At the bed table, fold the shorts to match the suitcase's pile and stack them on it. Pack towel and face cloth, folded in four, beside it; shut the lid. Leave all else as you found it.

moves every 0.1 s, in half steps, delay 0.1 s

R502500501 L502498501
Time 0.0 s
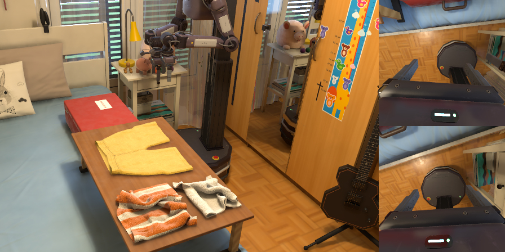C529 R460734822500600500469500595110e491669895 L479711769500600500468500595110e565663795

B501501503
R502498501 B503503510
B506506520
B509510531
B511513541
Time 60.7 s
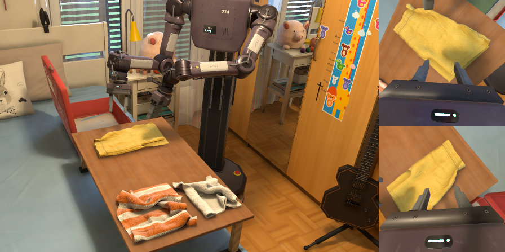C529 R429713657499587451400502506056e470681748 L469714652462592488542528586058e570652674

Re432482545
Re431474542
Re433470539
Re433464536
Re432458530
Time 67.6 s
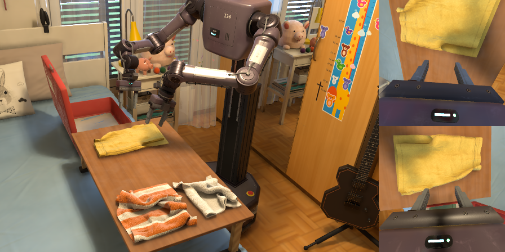C529 R438713670500592461414479452059e463663765 L472713634467592482581538545061e567649624

R518498478499492502500 L529498491500492500500 B504509477
R517498480500492500500 L528498488500492500500 B504509477
R515498479500490500500 L525500489500492500500 B504508478
R515498479500490500500 L525500489500492500500 B504508479
R514498480500492500500 L524498490500492500500 B504508479
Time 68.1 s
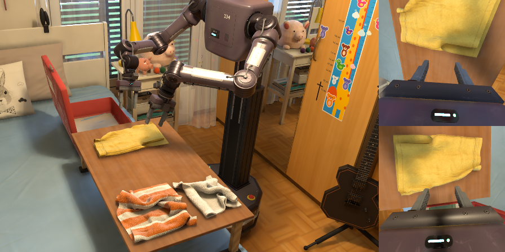C529 R438713670499592461415479452059e467662764 L472713634466592482581538545061e565650617

R517498480500492500500 L524498490500492500500 B504508480
R516498482500492500500 L526498491500492500500 B503508481
R513498482500494500500 L523498492500492500500 B503507482
R514498483500494500500 L521498491500492500500 B503507482
R512498484500494500500 L520498492500492500500 B503506483
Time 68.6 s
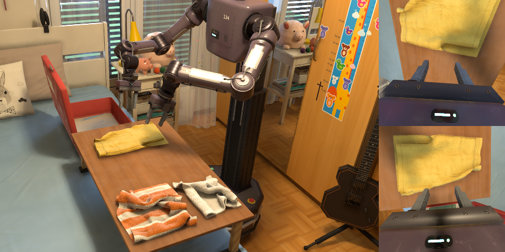C529 R438713669499592461414479453059e470662763 L472713634466592482581538545061e563651613

R510498485500494500500 L519500494500494500500 B503506484
R510498485499494502500 L519500494500494500500 B503506485
R511498488499494502500 L517498493500494500500 B503506486
R511498488500494500500 L516498494500496500500 B502505487
R510498490500494500500 L516498494500496500500 B502504488
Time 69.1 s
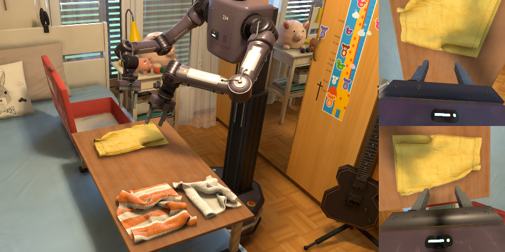C529 R438713669499592461415479453059e473662761 L472713634466592482581538545061e559651608

R509498491500496500500 L515498496500496500500 B502504489
R509498491500496500500 L512498496500496500500 B502504490
R507498490 L510498497500496500500 B501504491
R506498492500498500500 L510498497500496500500 B501503492
R506498495500498500500 L510498497 B501502493
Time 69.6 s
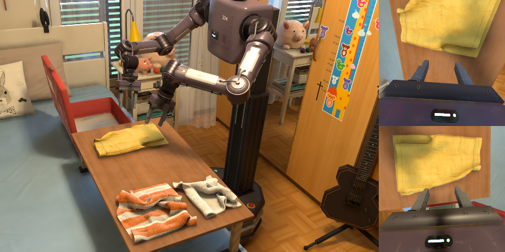C529 R438713669499592461414479453059e474662760 L472713634466593482581538545061e557651605

R507498497500498500500 L508498499498498499500 B501502495
R504498498500498500500 L506500499 B501502496
L506500499500498500500 B501501497
R503498500 B500501498
hold
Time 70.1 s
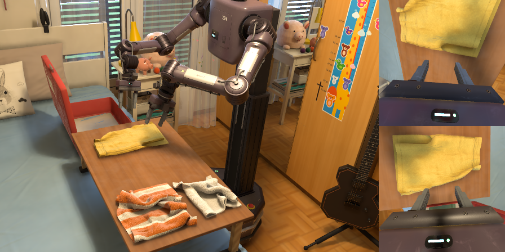C529 R438713670499592461414479453059e475661760 L472713634467593482581538545061e556651604

R504498501
hold
L502498501
hold
hold
R500508493502500497503e489488485 L480510498506500495500e474484501
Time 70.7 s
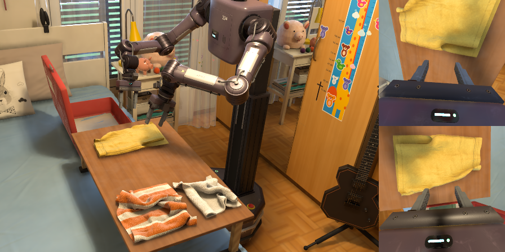C529 R438713669499592461414479453059e475662760 L472713634467593482581538545061e556651604

R496520485503500492504e480478473 L456522493513502489503e451476510
R491528481504500491500e482478463 L447526492515502486500
R492530484505500489506 L453530494515502486505
R498530486506500492500 L461532497515502486500
R503532485506500492500 L468534500515502486500
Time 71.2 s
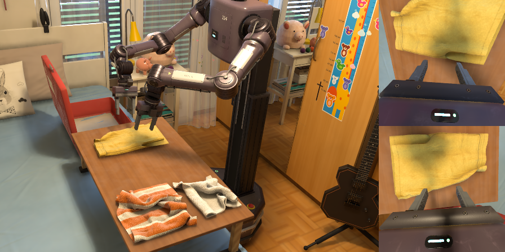C529 R436720665507593465413488452066e472658754 L460721632478597493585523547066e546648608

R505536486504500491500 L474534501515502489500
R504538488504500491500 L479538502514502488500
R506540487505500493500 L483540503511500488500
R509542487503500495500 L487542505509500491503
R511548488502500497500 L492548504506500492500
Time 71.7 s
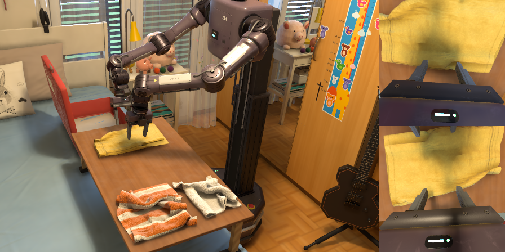C529 R437732661515594469412498452066e472655741 L453733633491599507588505548066e532646621

R511546491502500497500 L497546505504500491500
R508528496 L502528504
hold
L506498499499500502497
hold
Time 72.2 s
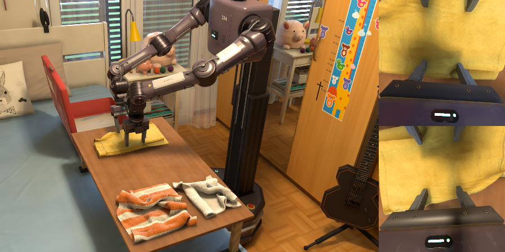C529 R438739659516594470412500452066e473654736 L452740634495599509588500548069e526645628

hold
hold
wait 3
L506496502500500500503
hold
R505498503 L504498501
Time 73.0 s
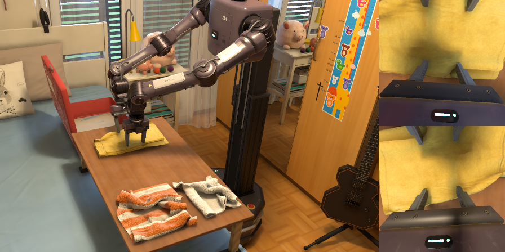C529 R438739659516594470412500452066e473654736 L452740634495599509588500548066e526645628

hold
L503496502500500500497
hold
hold
L506498502500500500490
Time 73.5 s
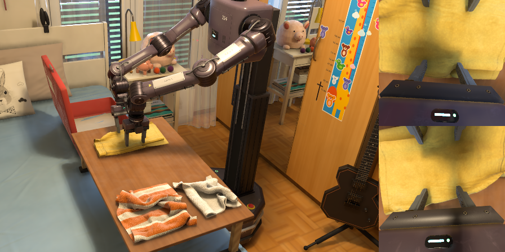C529 R438739659516594470412500452066e473654736 L452740634495599509588500548066e526645629

hold
L504498501500500500510
L504496501
hold
hold
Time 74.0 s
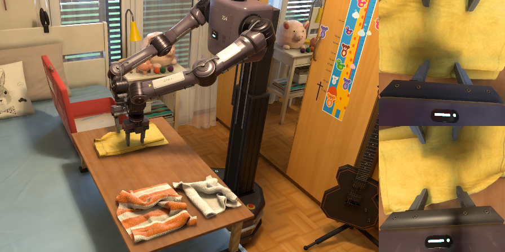C529 R438739659516594470412500452066e473654736 L452740634495599509588500548068e526645629

L506498502
R504500501 L506500502
R504502501 L504502501
L503504502
R503500502 L503504502
